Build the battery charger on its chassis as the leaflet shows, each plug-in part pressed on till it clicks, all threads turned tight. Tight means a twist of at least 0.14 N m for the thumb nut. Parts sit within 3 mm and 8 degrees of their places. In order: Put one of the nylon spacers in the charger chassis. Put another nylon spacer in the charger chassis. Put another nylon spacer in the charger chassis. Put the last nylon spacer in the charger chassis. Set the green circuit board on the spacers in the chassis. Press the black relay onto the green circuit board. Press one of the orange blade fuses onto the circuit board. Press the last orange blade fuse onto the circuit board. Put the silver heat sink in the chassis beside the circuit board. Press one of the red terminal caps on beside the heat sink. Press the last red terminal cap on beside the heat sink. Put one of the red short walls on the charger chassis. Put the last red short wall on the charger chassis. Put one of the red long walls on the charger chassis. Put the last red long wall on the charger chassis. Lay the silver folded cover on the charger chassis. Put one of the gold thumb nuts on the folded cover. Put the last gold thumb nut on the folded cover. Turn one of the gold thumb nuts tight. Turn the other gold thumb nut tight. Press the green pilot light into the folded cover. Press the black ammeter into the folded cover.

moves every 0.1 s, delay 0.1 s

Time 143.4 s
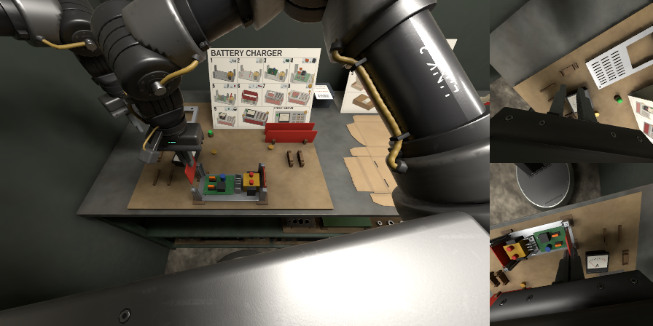C554 R462598315500600500400500500001e520504318 L418599352500600500568500573021e394509298 E489555

R500510500
R500510499
R500514499
R500520499
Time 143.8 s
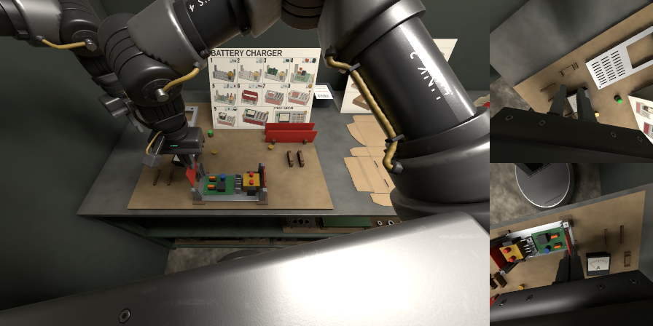C554 R462603315500600500400500500001e519507319 L418599352500600500568500573021e394509298 E489555

R500523500
R500525500e494513504
R500525500
R500523500
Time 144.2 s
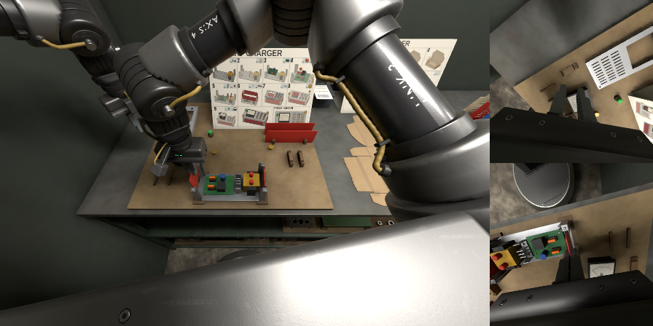C554 R462612315500600500400500500001e516513321 L418599352500600500568500573021e394509297 E489555

R500518500
R500512500
R500506500
hold
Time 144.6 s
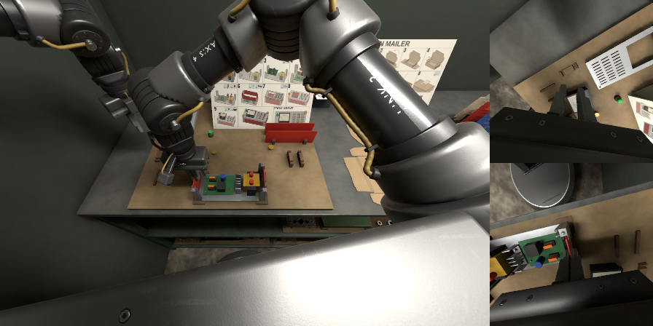C554 R462618315500600500400500500001e515517322 L418599352500600500568500573021e394509298 E489555

hold
hold
R500501500500500500510
R500501500500500500508
hold
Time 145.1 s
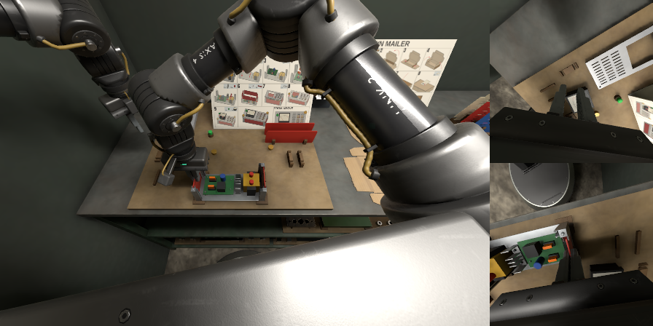C554 R462619315500600500400500500009e515517322 L418599352500600500568500573021e394509298 E489555

hold
hold
hold
R501489500
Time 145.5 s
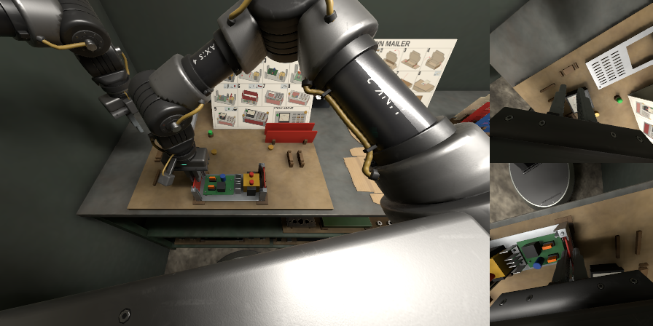C554 R462619315500600500400500500008e515517322 L418599352500600500568500573021e394509298 E489555

R502470501500499500500
R511460508500494500505
R525464518500487500500
R538477528500480500500
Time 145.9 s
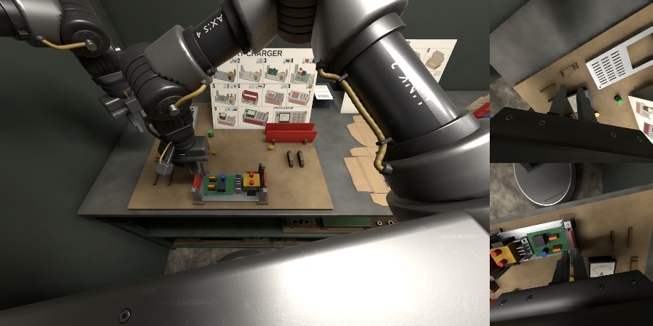C554 R468605320500600500401500488013e523508322 L418599352500600500568500573021e394509298 E489555

R546489534500476499500e542482509
R549498536500475499500e541488509
R549500536500474499500e541491509
R548500536500474500500e541493508
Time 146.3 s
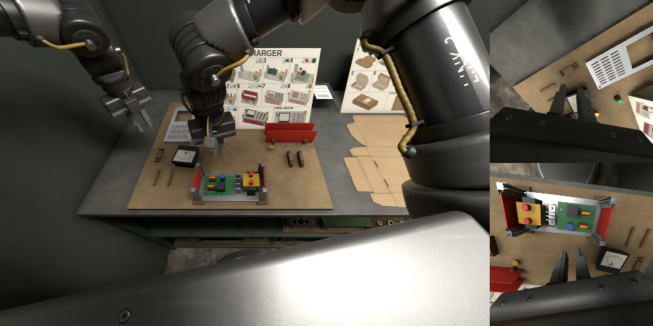C554 R485603332500600500409500459013e539502326 L418599352500600500568500573021e394509297 E489555

R548499536500474500500
R549500536500474500500
R548500536500474500500e542506509
R548500536500475499500e543511510
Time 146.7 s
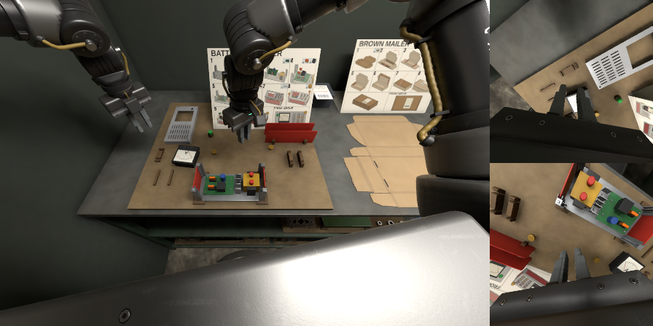C554 R507603349500600500433500426013e556501329 L418599352500600500568500573021e394509298 E489555

R548500536501475499500e543516510
R549500536501474499500e541515507
R548500536500474500500e539517506
R549500536500473500503e535516504
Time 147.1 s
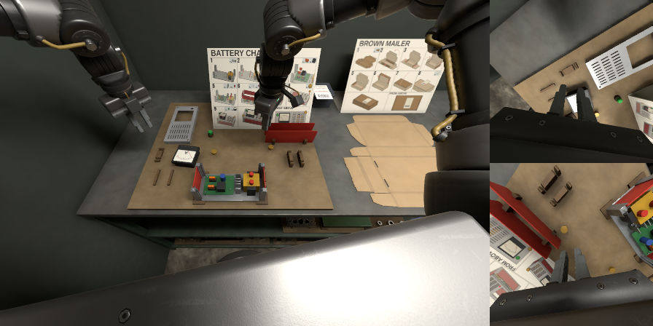C554 R524603362500600501459501409013e573508332 L418599352500600500568500573021e394509298 E489555

R548500535501474500500e531516503
R546504534501475499500e525515502
R541511531501478499500e519519504
R530516523500483499500e512518505
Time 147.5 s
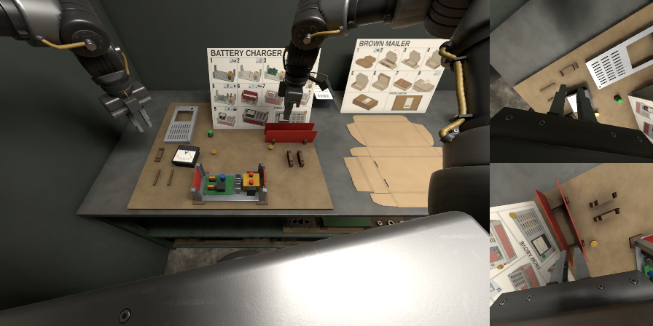C554 R542605375500600501492501400013e584514333 L418599352500600500568500573021e394509298 E489555

R515518512
R503514503
R499507500501500500500
hold
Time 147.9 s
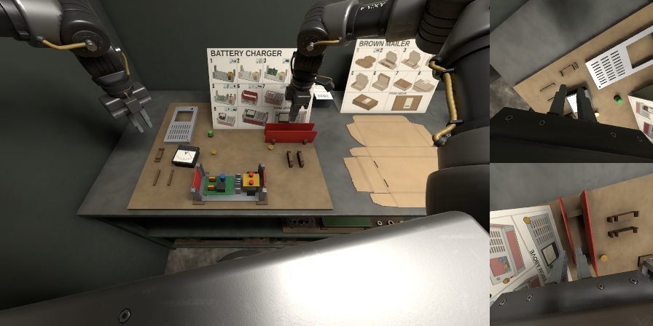C554 R546611379500600501500501400016e585519335 L418599352500600500568500573021e394509298 E489555

hold
hold
hold
hold
hold
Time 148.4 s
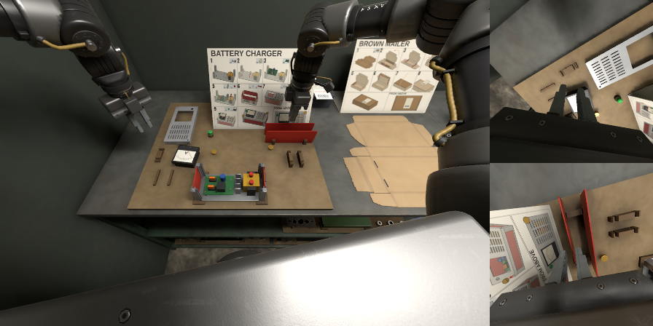C554 R546611379500600501499501400016e586519335 L418599352500600500568500573021e394509298 E489555

R500512499499500500500
R500524499e501522507
R500528500e502527508
R500522501e501518505
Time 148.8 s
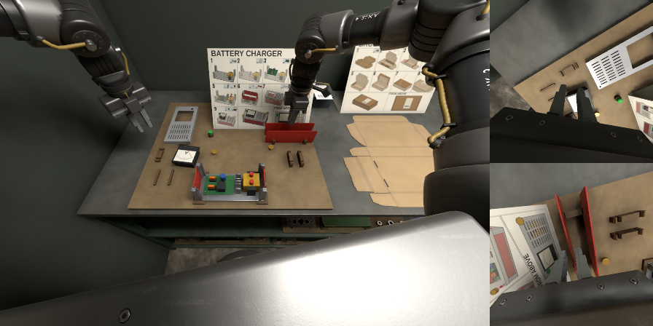C554 R546619378500600500499500400016e586526337 L418599352500600500568500573021e394509297 E489555

R500512500
hold
hold
hold
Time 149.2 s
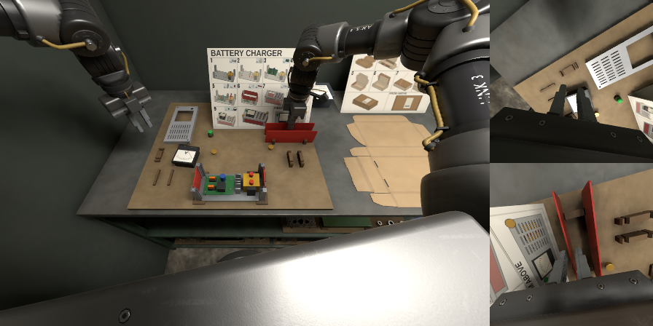C554 R546621378500600500499500400016e586527337 L418599352500600500568500573021e394509298 E489555

R500500500500500500484
hold
hold
hold
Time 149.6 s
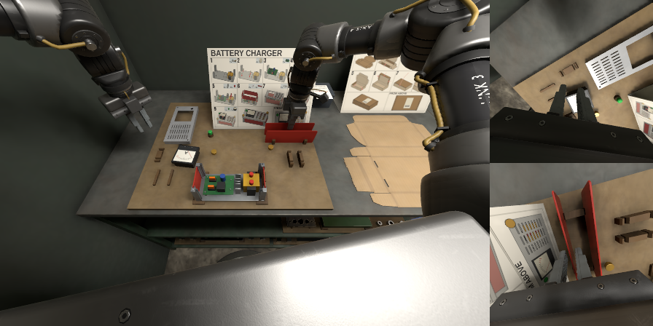C554 R546621378500600501499501400002e586527337 L418599352500600500568500573021e394509297 E489555

hold
hold
R500490499
R500472499499500500500
R499455499
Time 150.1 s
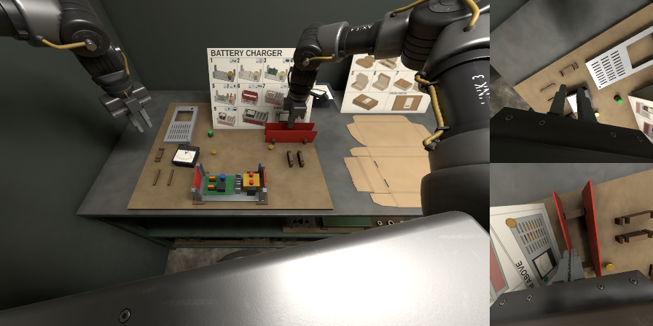C554 R546619378500600500500500400002e586524336 L418599352500600500568500573021e394509297 E489555

R497447497
R490451490
R478462480
R467476471e488478493
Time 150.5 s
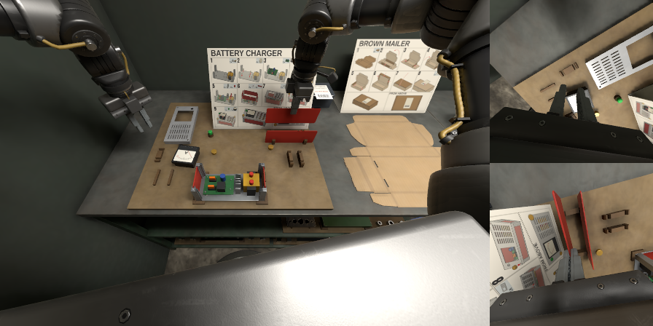C554 R543599376500600500500500400001e585513333 L418599352500600500568500573021e394509298 E489555

R461489466e484481495
R459497463e482488498
R458500462e481494500
R459500463e479496501
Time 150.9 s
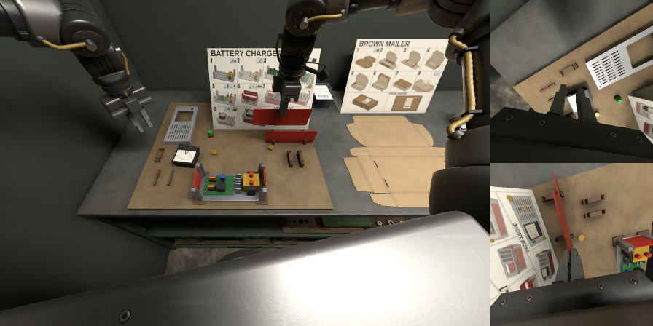C554 R528595362500600500500500400001e578508331 L418599352500600500568500573021e394509298 E489555

R459500463e475497502
R458500462e472497502
R458500462e469497501
R458500463e466497499
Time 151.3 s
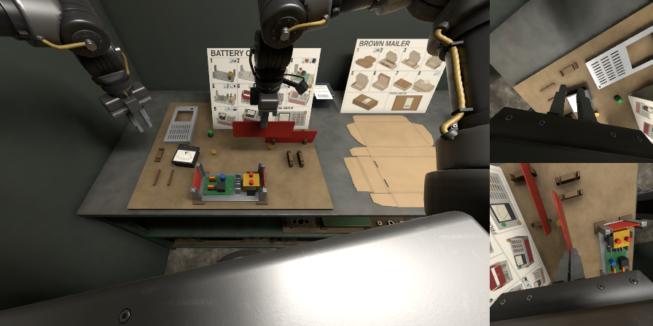C554 R511595347500600500500500400001e566507332 L418599352500600500568500573021e394509298 E489555

R459500463
R460500464
R463501466
R471505473
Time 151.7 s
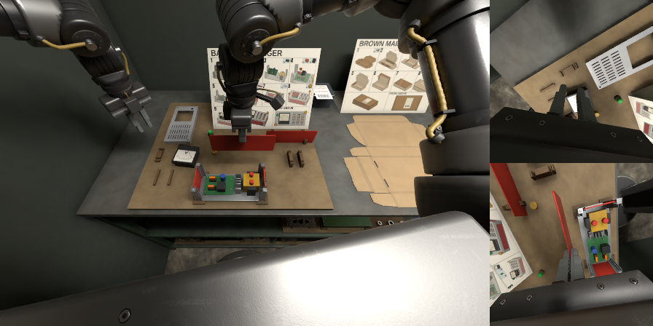C554 R493595331500600500500500400001e551506331 L418599352500600500568500573021e394509298 E489555

R484509485
R495509495
hold
R501501501
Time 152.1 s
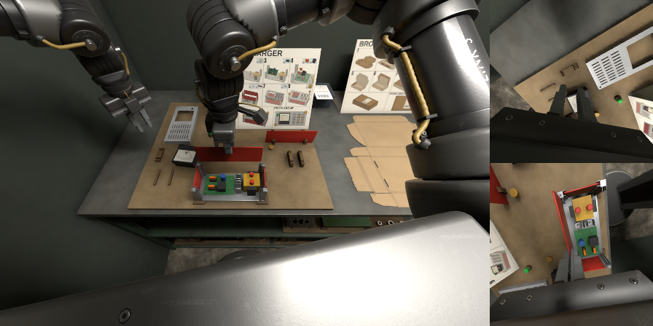C554 R489598327500600500500500400001e547508331 L418599352500600500568500573021e394509298 E489555

hold
hold
hold
hold
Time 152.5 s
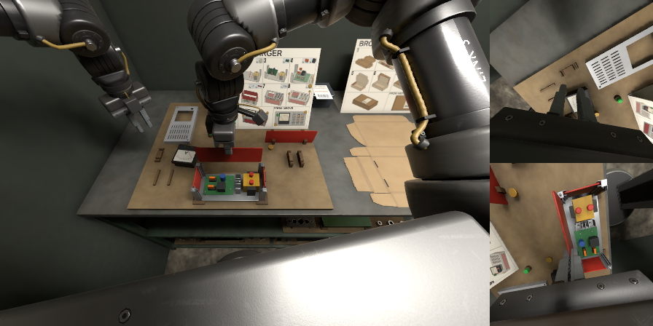C554 R489598327500600500500500400001e547508331 L418599352500600500568500573021e394509298 E489555

hold
hold
hold
R500504499
R500509499
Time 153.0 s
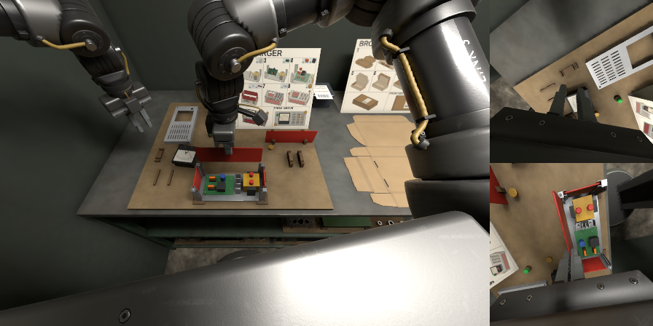C554 R489599327500600500500500400001e547508331 L418599352500600500568500573021e394509298 E489555

R500510499
R500510499
R501514499
R501519500
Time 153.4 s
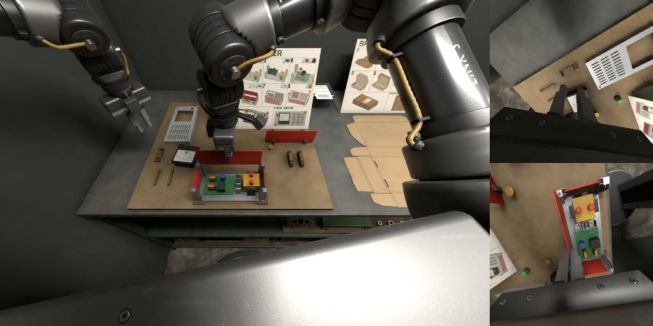C554 R489604327500600500500500400001e546512333 L418599352500600500568500573021e394509298 E489555

R500523500
R500525500
R500525499
R500524499
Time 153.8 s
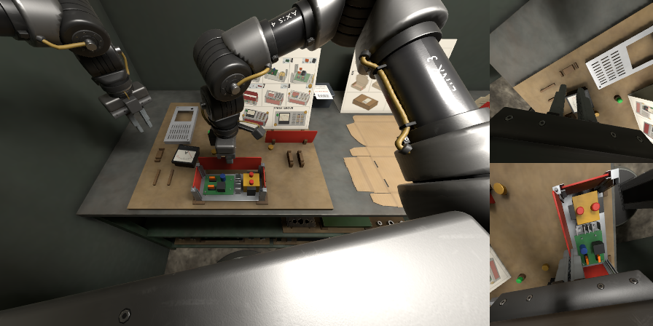C554 R489614327500600500500500400001e544519335 L418599352500600500568500573021e394509297 E489555

R500519500
R500512500
R501506500
hold
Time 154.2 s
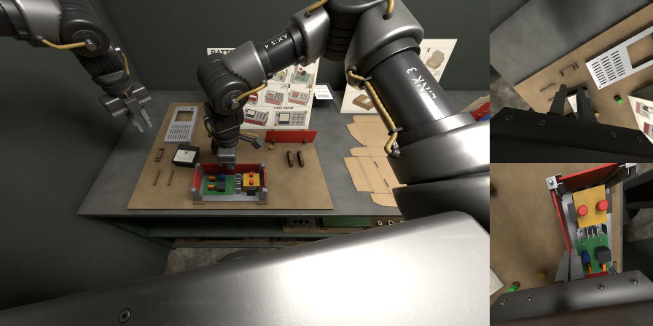C554 R489619327500600500500500400001e543523336 L418599352500600500568500573021e394509298 E489555

hold
R500501500500500500510
R500501500500500500508
hold
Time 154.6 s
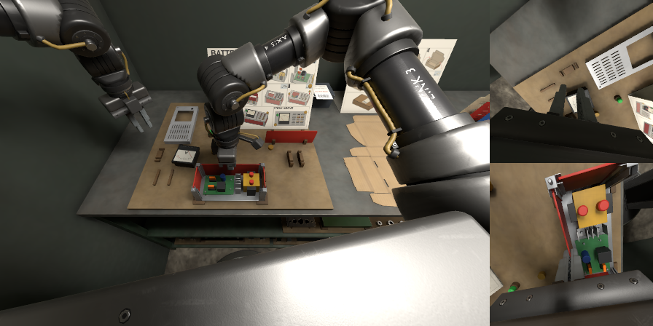C554 R489619327500600500500500400006e543523336 L418599352500600500568500573021e394509298 E489555

L500500500
R501490500e503489497
R503472502
R513464509
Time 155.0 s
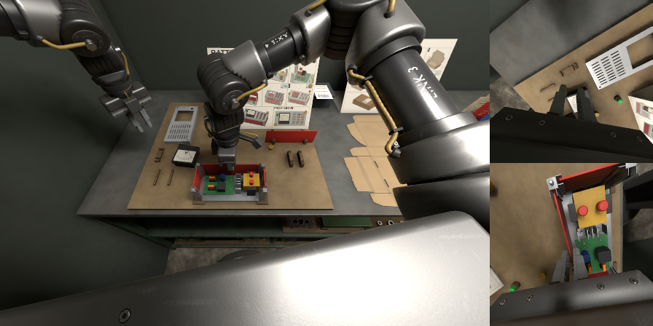C554 R490612327500600500500500400009e544519335 L418599352500600500568500573021e394509297 E489555

R528472519
R541485528500500500503
R547495533
R548499534500500500504
